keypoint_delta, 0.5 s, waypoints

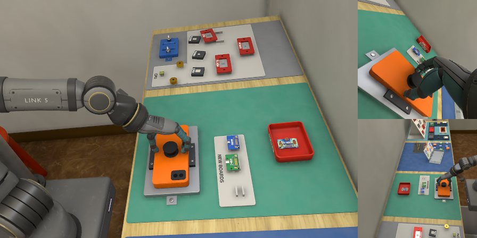R -99 565 478, 4 100 -3, 100 -4 -4, 53, tips 13 4 104, 18 70 106, 3 70 105. Camera 611, -10 70 71, 99 14 0

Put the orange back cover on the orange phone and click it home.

R495465500505500500496500500t500502500i500500500m500500500
